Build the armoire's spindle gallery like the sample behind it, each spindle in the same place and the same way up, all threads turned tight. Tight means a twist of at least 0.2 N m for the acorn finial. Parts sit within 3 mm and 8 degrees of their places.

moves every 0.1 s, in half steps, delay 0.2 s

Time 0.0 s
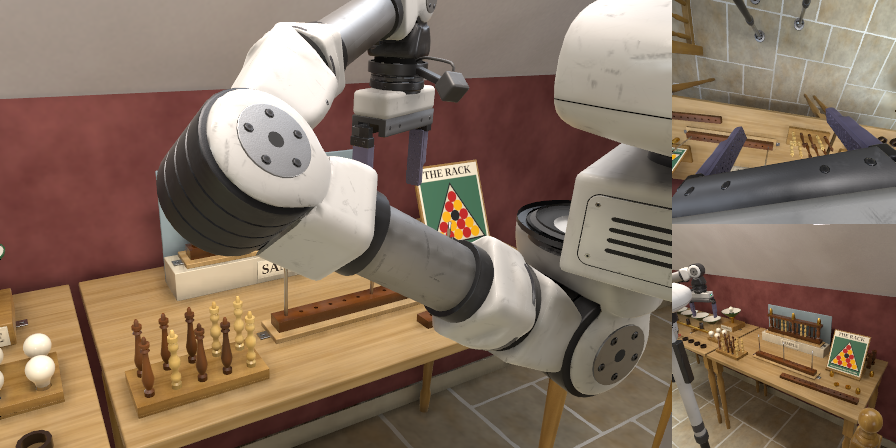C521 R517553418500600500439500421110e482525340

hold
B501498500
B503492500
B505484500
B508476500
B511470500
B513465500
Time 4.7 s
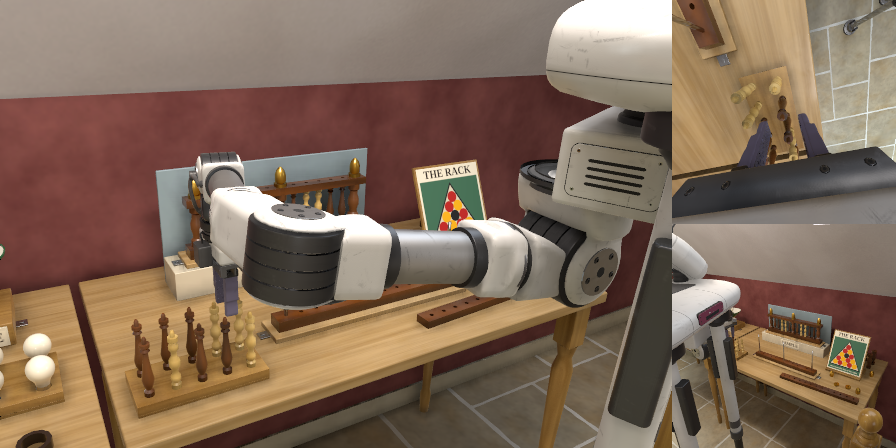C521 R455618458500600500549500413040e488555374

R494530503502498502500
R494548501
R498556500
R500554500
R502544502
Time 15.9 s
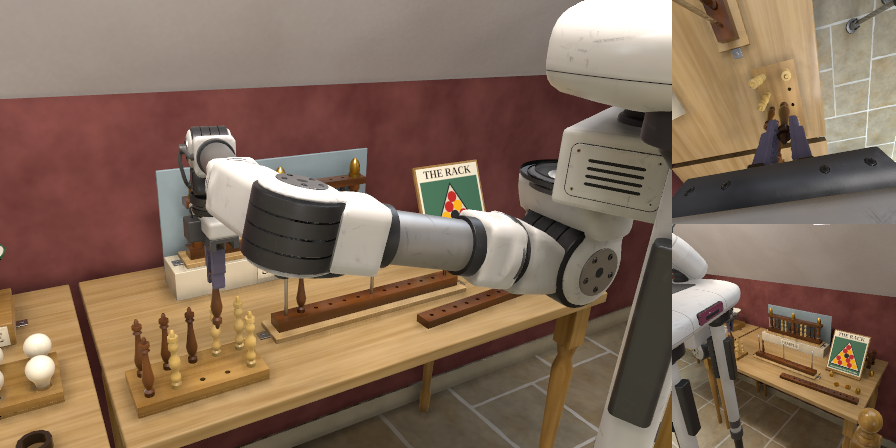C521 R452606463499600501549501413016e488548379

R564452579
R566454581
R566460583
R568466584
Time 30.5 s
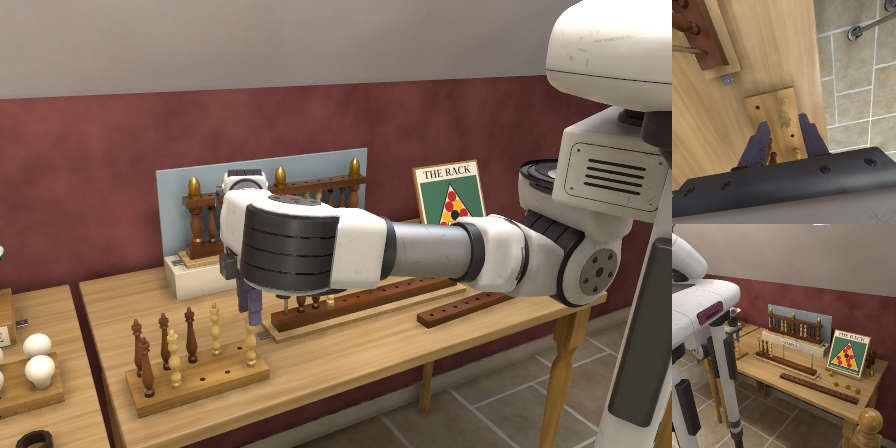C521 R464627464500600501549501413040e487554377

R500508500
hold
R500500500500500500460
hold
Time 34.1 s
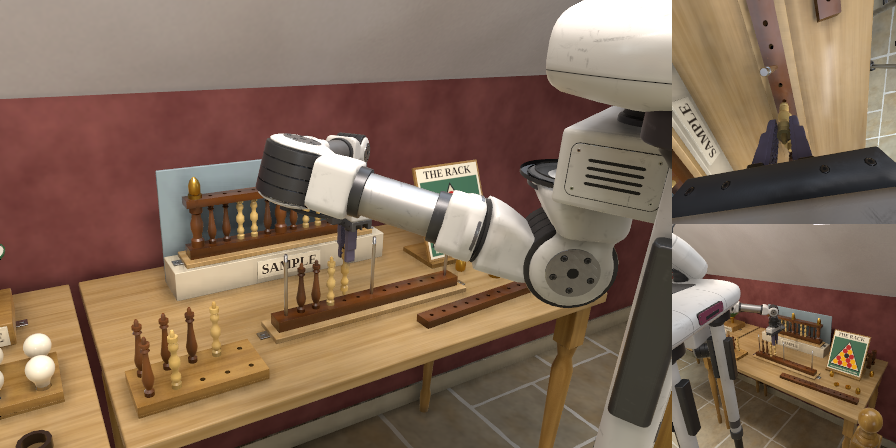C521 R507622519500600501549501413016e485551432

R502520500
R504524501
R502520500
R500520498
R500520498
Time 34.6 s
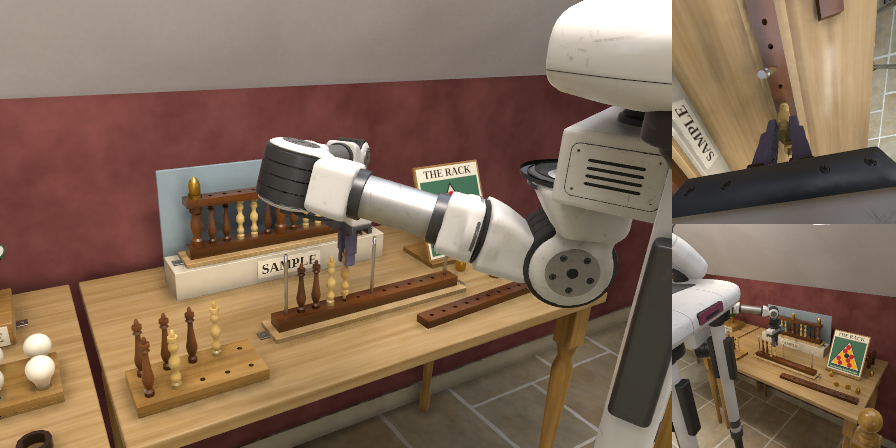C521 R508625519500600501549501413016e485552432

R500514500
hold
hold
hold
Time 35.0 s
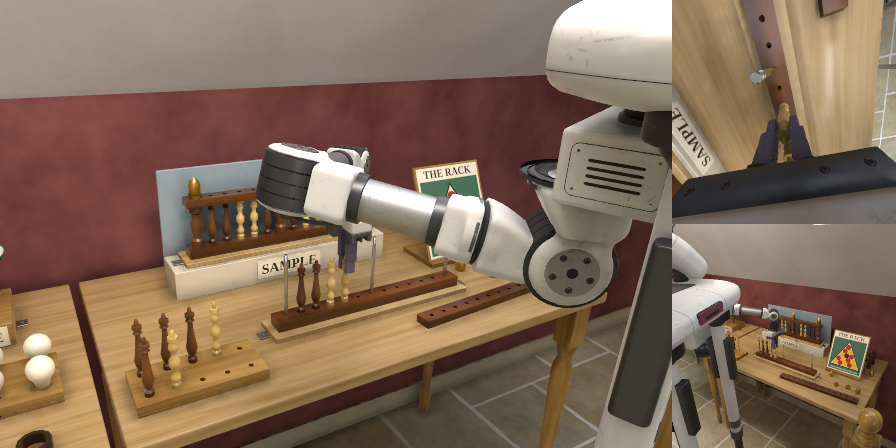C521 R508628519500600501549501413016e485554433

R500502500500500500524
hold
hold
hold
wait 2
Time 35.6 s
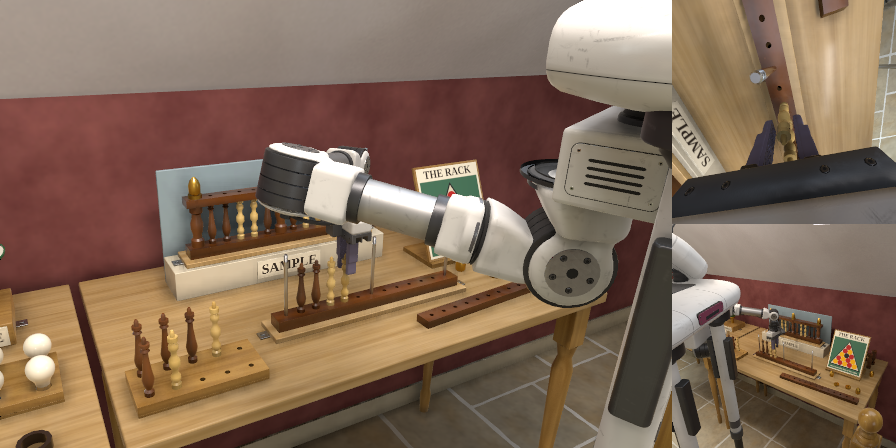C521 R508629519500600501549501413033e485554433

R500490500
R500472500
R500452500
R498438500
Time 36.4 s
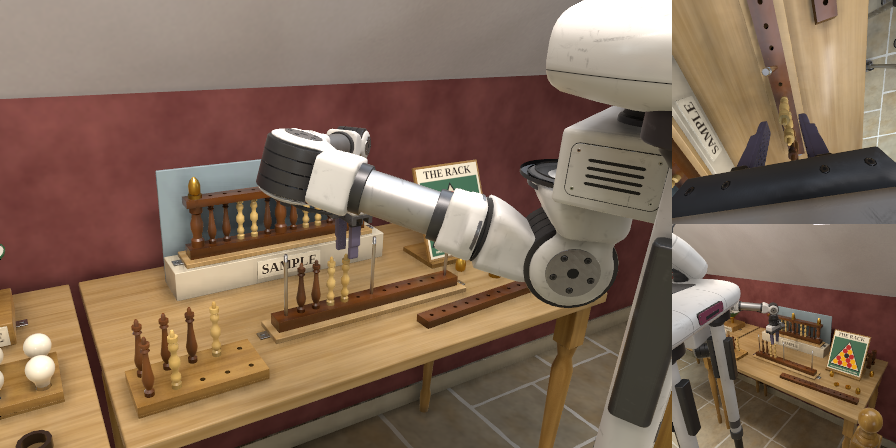C521 R507617519500600501549501413040e486548431

R416480434
R412496432
R412504432
R410510432
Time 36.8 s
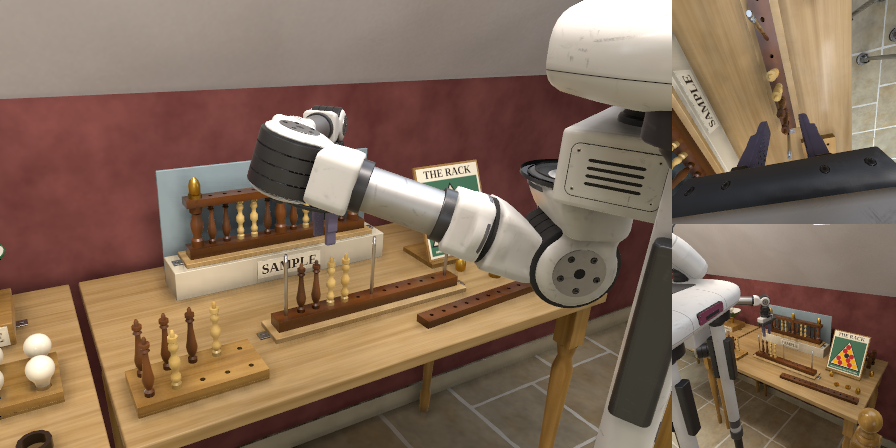C521 R493607508500600501549501413040e484544418

R412514432
R412516432
R412518432
R412518432
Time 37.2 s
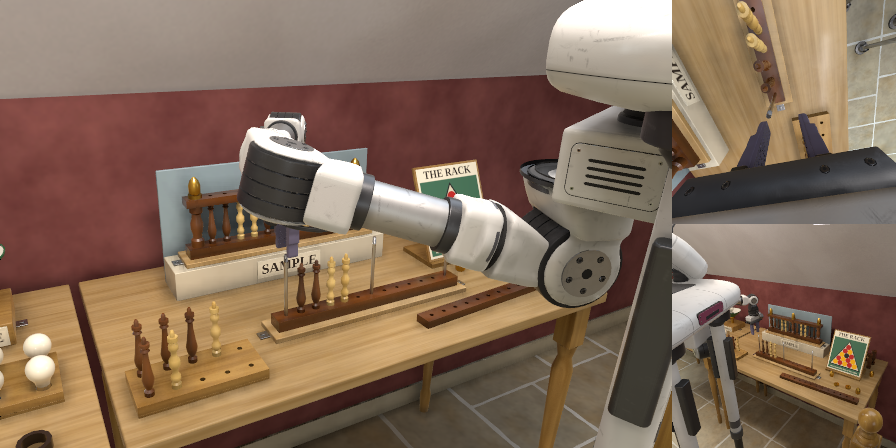C521 R475609495500600501549501413040e483546404

R412518432
R412518432
R414522434
R416524434
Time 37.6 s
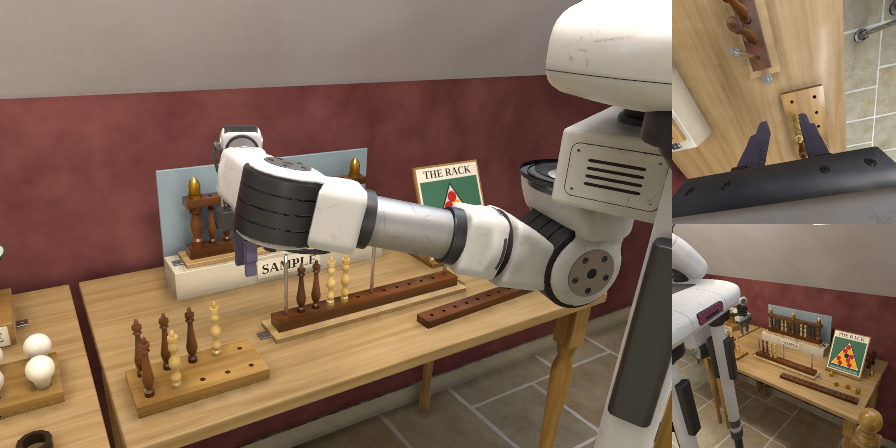C521 R457612481500600501549501413040e484550394

R429526444
R447526459
R471520478
R487510490
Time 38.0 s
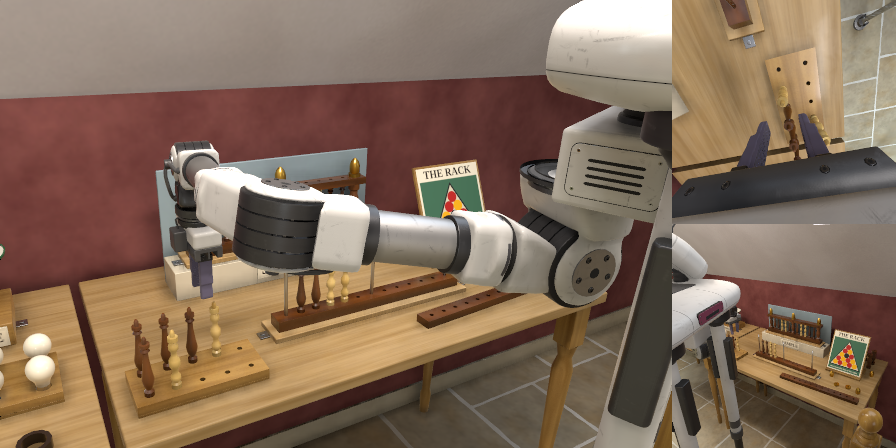C521 R441617468500600501549501413040e484554388

hold
hold
hold
R500514502
R500528502
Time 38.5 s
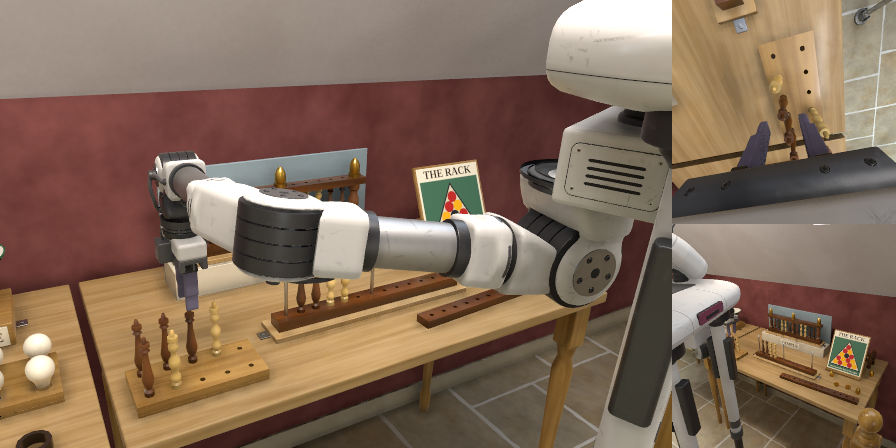C521 R437619465500600501549501413040e484556388

R500544502
R500548502
R500546502
R500536500
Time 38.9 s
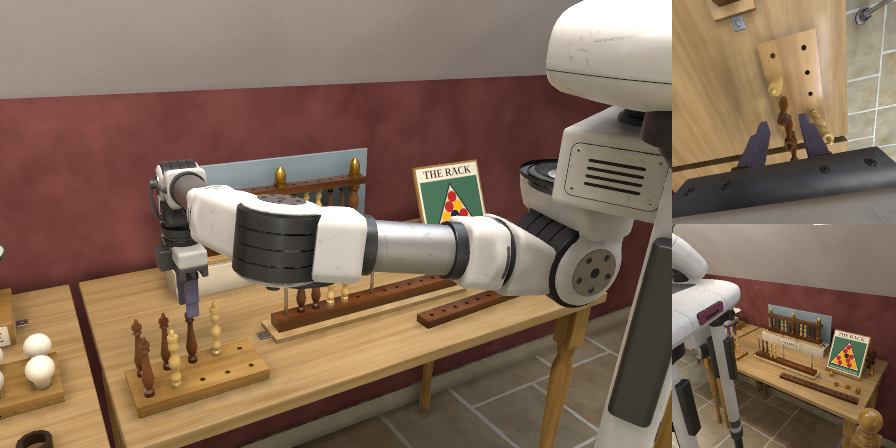C521 R437624466500600501549501413040e483558388

R500520500
hold
hold
R500500500500500500460
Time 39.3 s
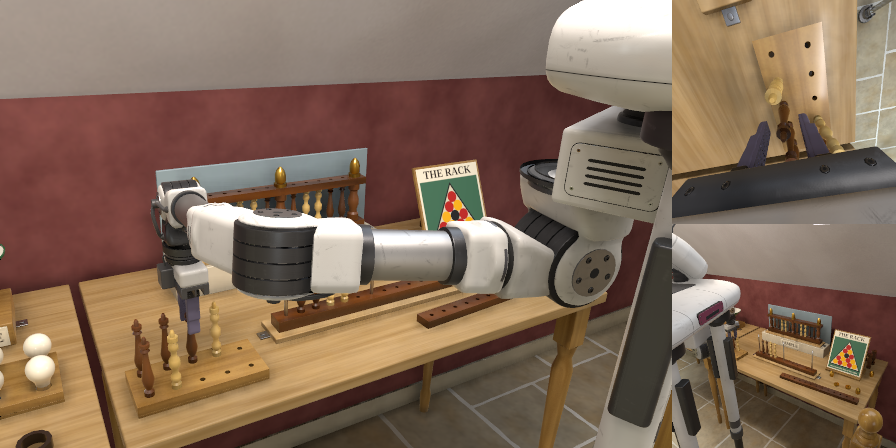C521 R437632466500600501549501413040e483562388

hold
hold
hold
hold
hold
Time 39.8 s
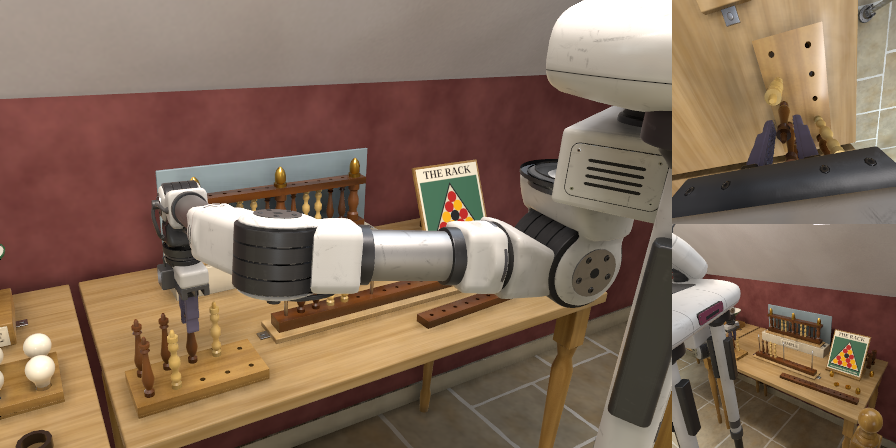C521 R437632466499600501549501413018e483562388

R500496500
R500480500
R500456500
R498426500
R498402500
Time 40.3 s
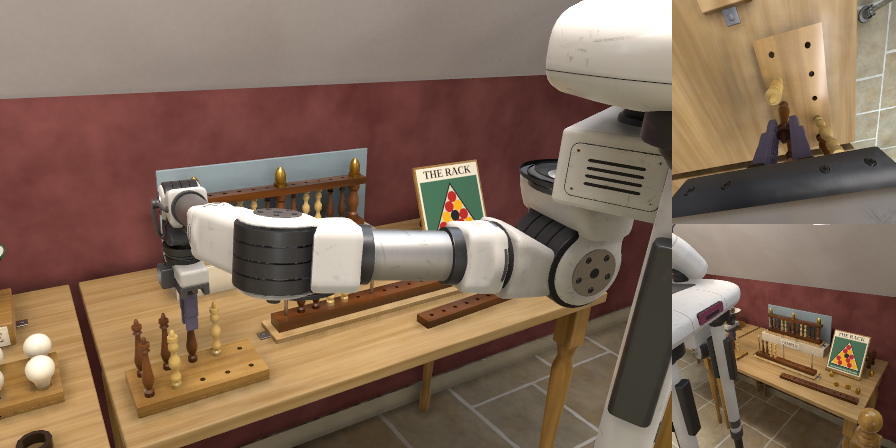C521 R437631466500600501549501413016e483561388

R498388500
R500386502
R509388507
R522396517
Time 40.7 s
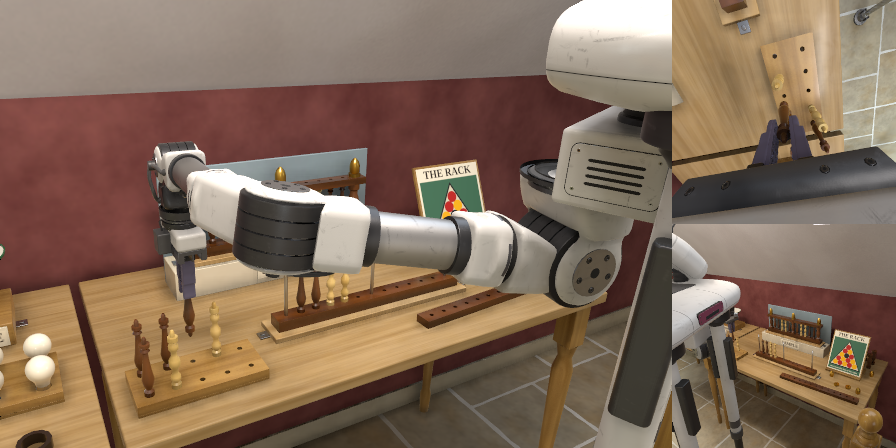C521 R437613466499600501549501413016e484552388

R548424537498500500500
R573456556
R588484568
R592496569
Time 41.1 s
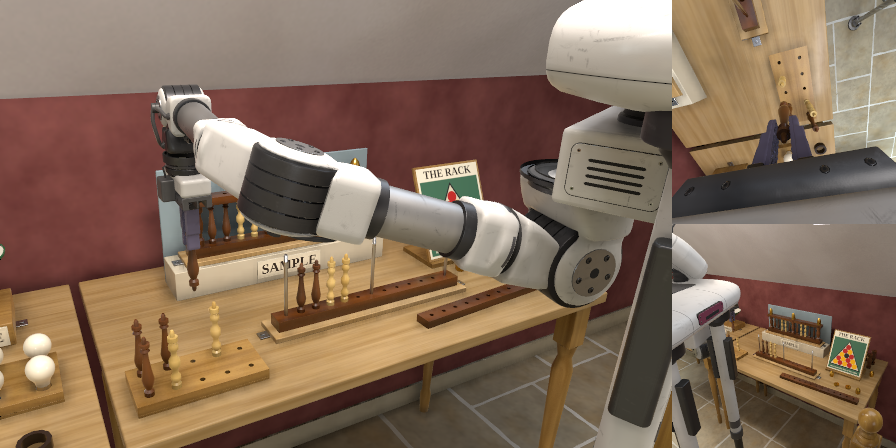C521 R441592469499600501549501413016e486542390

R593500571
R593500571
R593500571
R592502569
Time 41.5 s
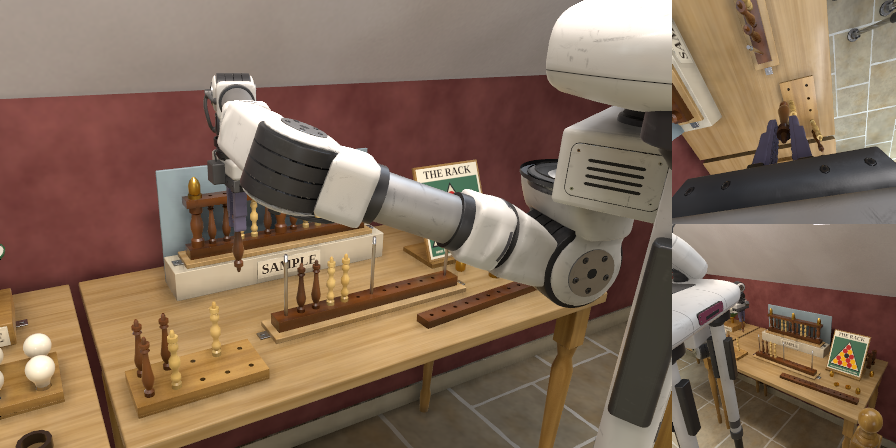C521 R460590483499600500549500413016e486539397

R592502569e495504554
R591500571e492518557
R591500571
R594500569
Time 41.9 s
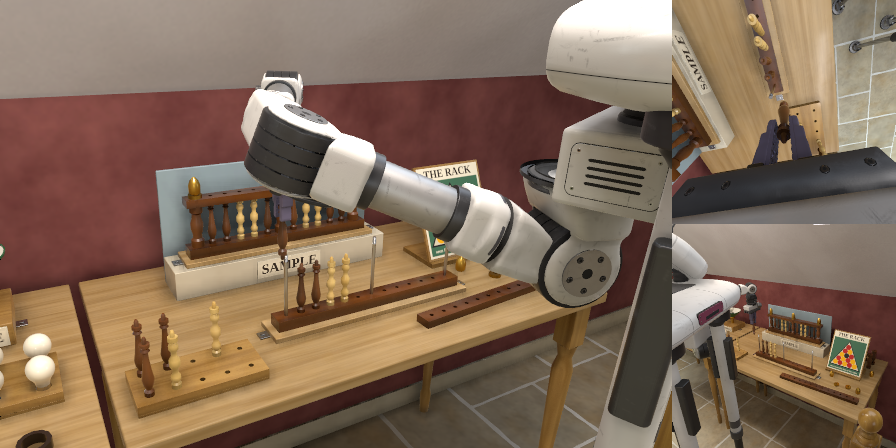C521 R479591497499600500549500413016e486537407

R594500569
R592502569
R588514568
R582532563
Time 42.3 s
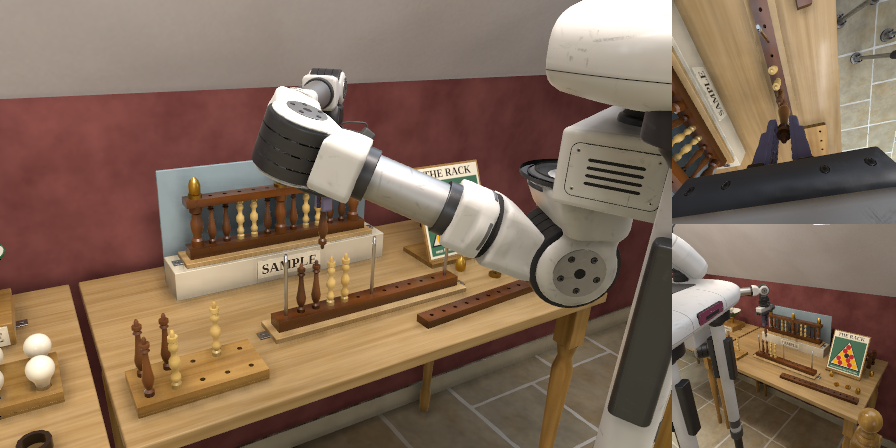C521 R498590511500600500549500413016e487538421

R559564544
R533592523
R513610508
R506610501
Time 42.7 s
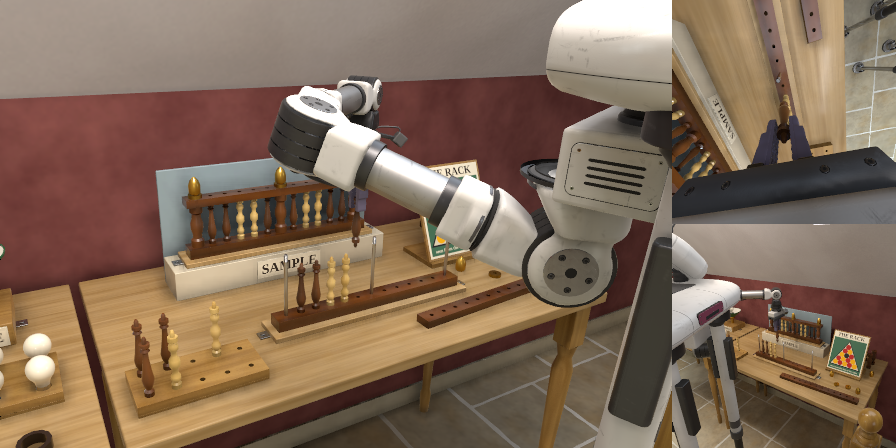C521 R514597523500600500549500413016e489540436

R502590498
R500562498
R500532500
hold
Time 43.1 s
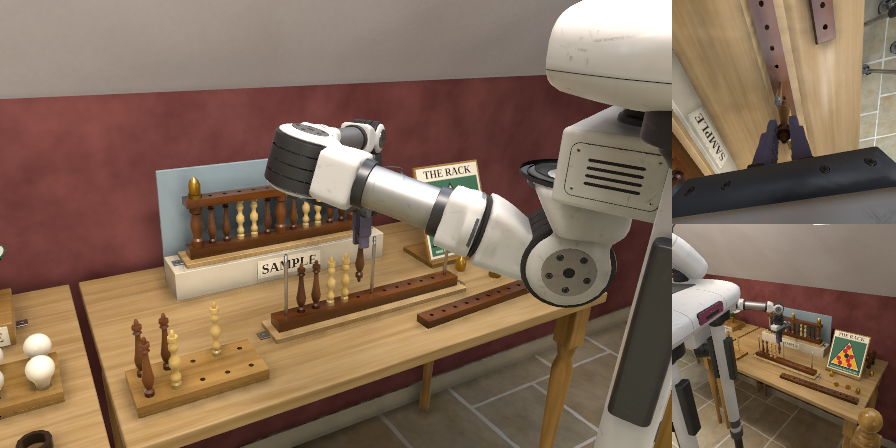C521 R515618524500600500549500413016e487550438

hold
hold
hold
hold
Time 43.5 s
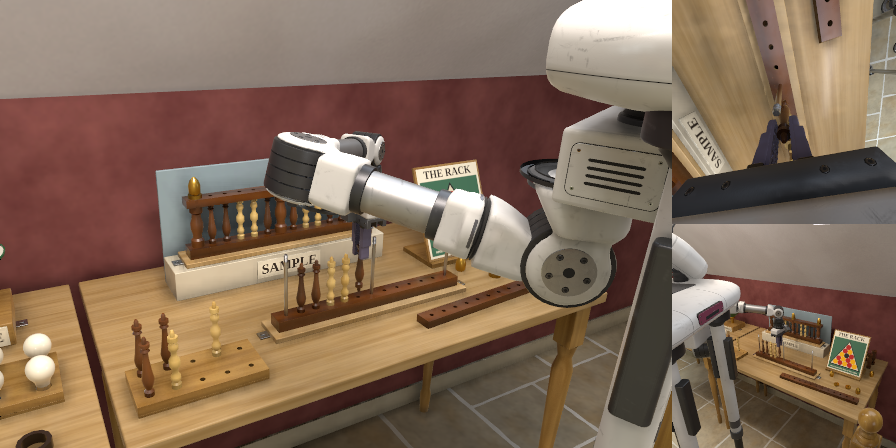C521 R515622524500600500549500413016e487552439

R498498500
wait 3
R500510500
R500520500
R500524500
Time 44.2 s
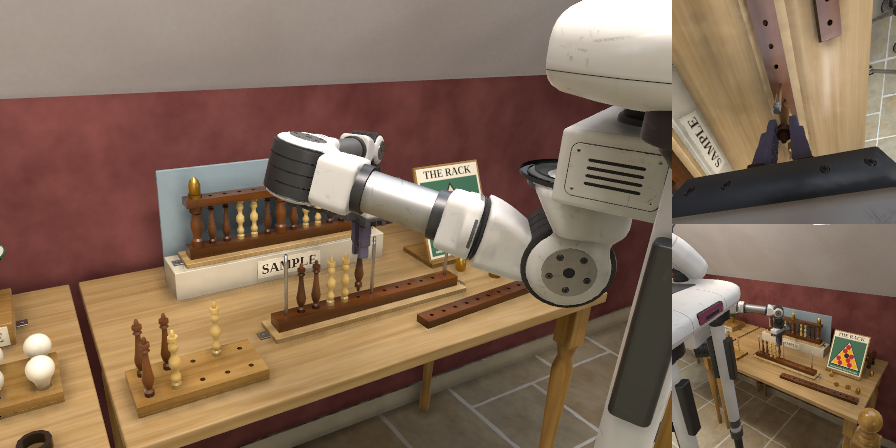C521 R515622524500600500549500413016e487552438

R500520500
R500520500
R500520500
R500514500
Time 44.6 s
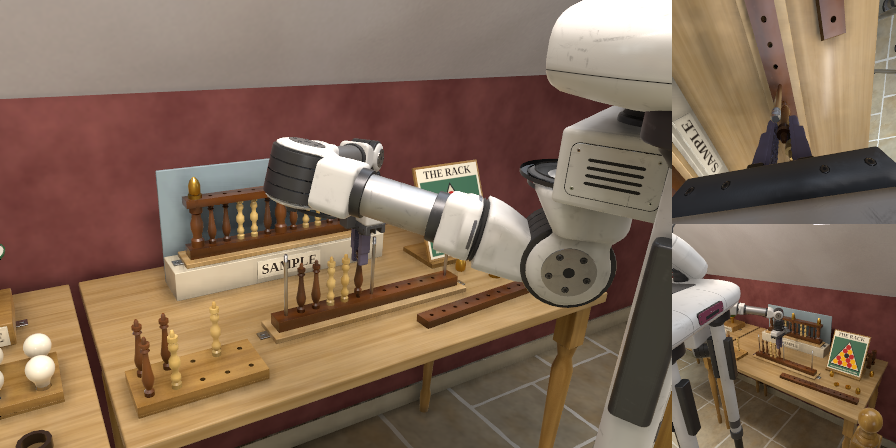C521 R515626524500600500549500413016e487553439

hold
hold
R500500500500500500524
hold
hold
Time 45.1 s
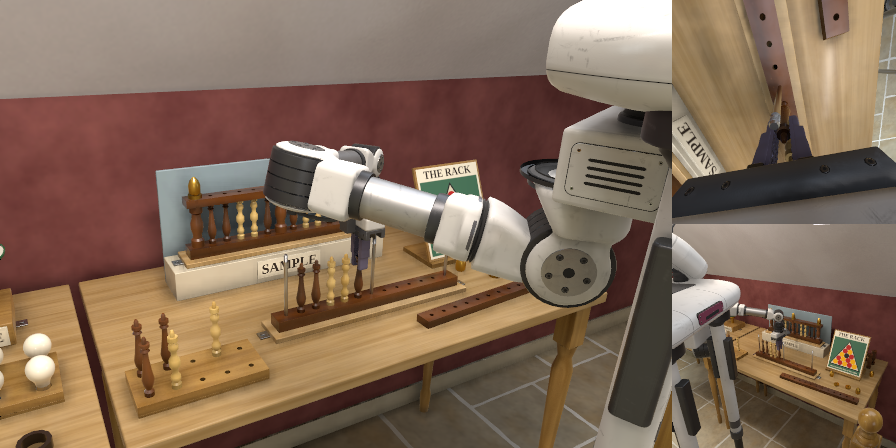C521 R515628524500600500549500413016e487555439

hold
hold
hold
R500496500
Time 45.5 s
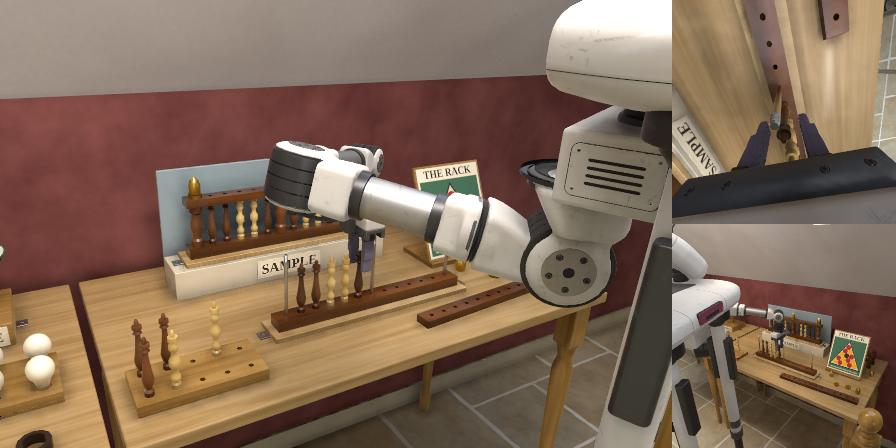C521 R515628524500600500549500413040e487555439

R500480500
R498460500
R498440500
R492428497
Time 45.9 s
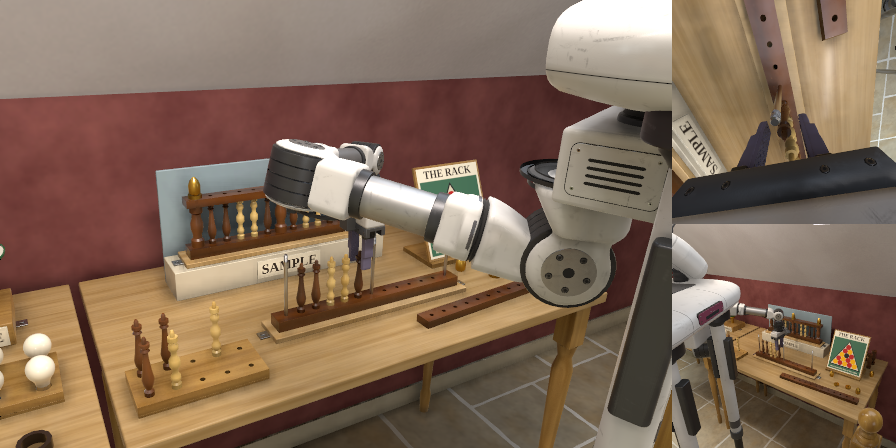C521 R515626524500600500549500413040e487554439

R472424480
R447428461
R423448443
R410472434
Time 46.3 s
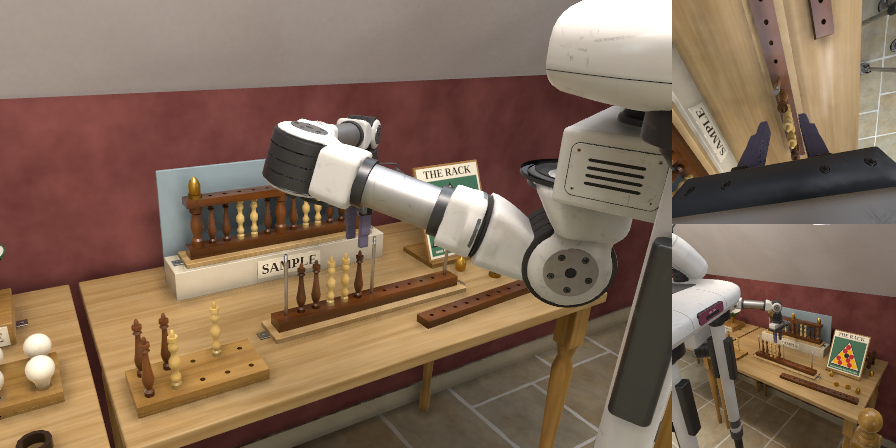C521 R511612521500600500549500413040e487548436

R404492431500500500500
R404500431
R404508431
R405512429
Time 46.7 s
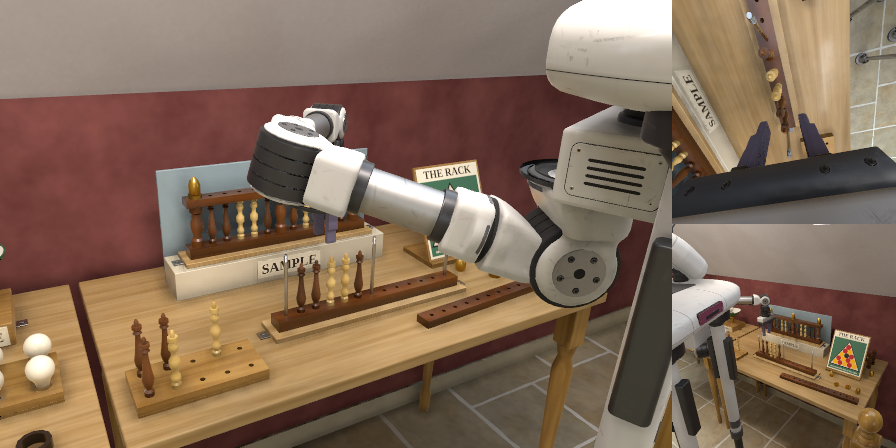C521 R493606508500600501549501413040e484545420

R405514429
R405514429
R404514431
R406514431
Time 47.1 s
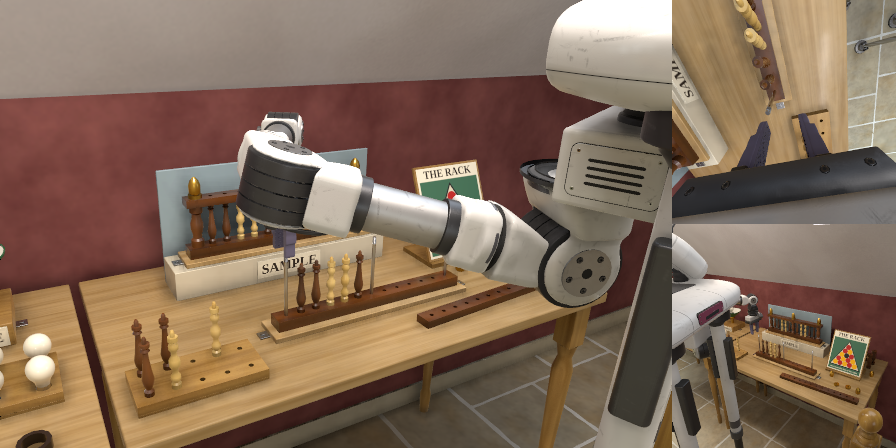C521 R474609494500600501549501413040e483547405

R406514431
R405514429
R405516429
R406516431
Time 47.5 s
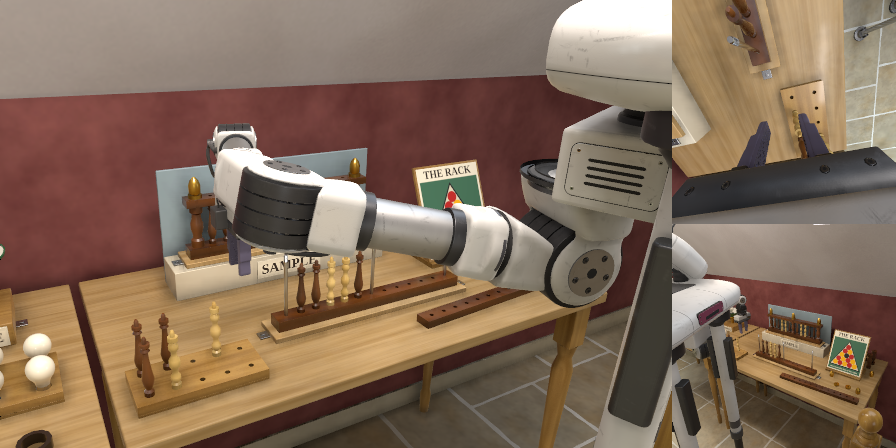C521 R455611480500600501549501413040e483550395

R408520433
R412524436
R428526448
R452524465
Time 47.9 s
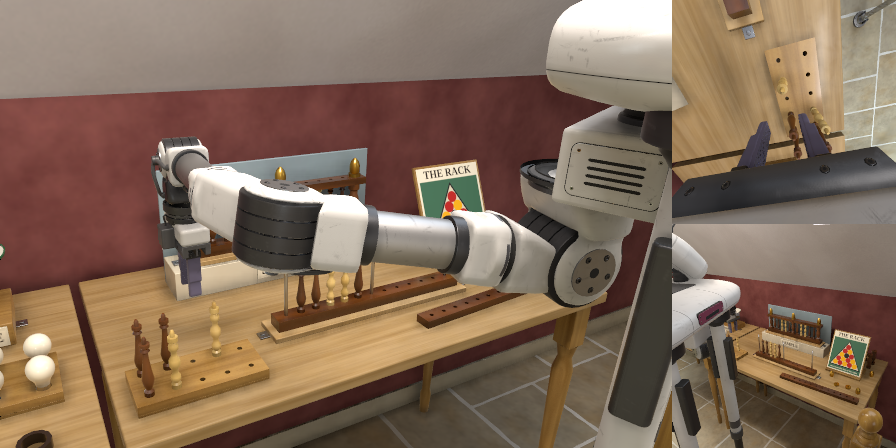C521 R436615467500600501549501413040e484554390

R476516483
hold
hold
hold
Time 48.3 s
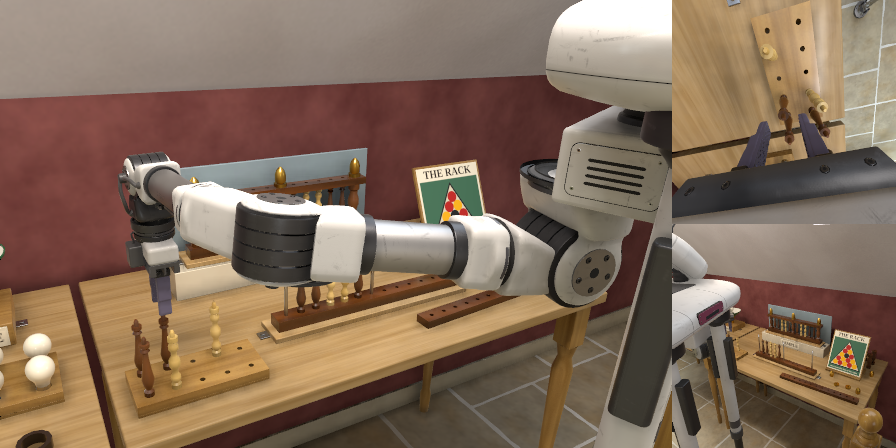C521 R427619460500600501549501413040e483557389

hold
R502514502
R502528502
R502544502
R500550502
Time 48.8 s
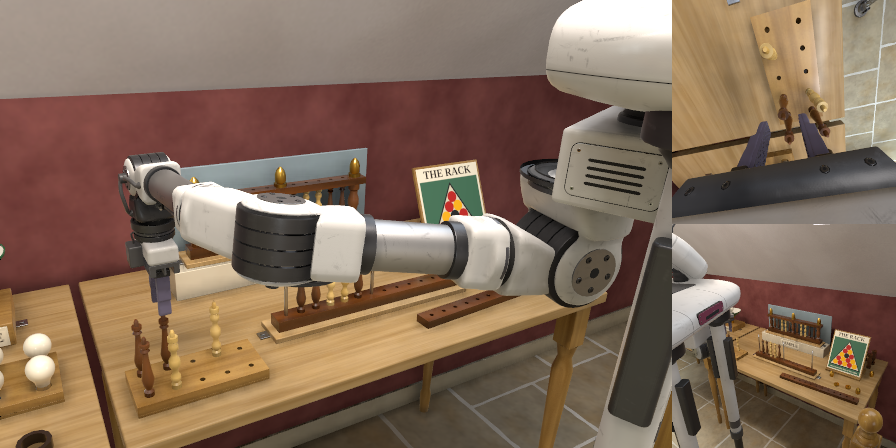C521 R427620460499600501549501413040e483558389

R502548502
R500538500
R500522500
hold
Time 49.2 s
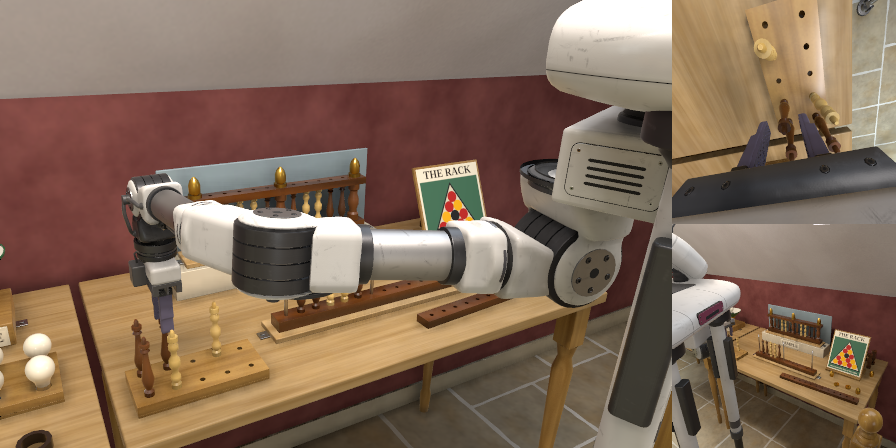C521 R427629461500600501549501413040e483562389

hold
R500500500500500500460
hold
hold
hold
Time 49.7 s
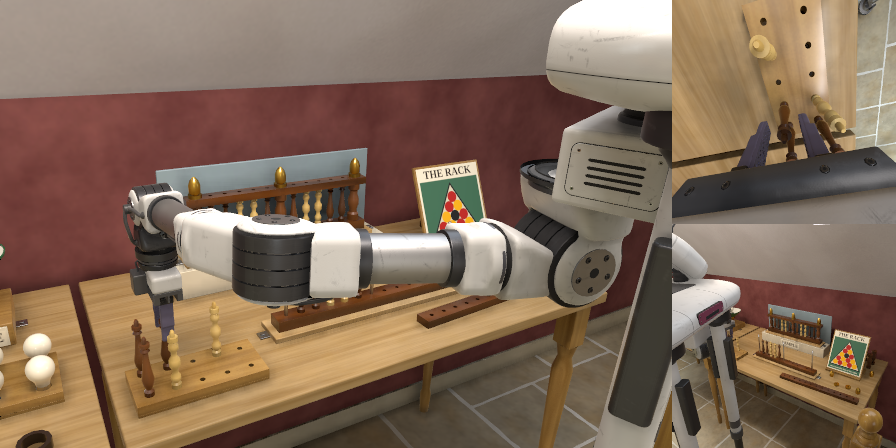C521 R427632461499600501549501413040e482564389

hold
hold
R500496500
R500480500
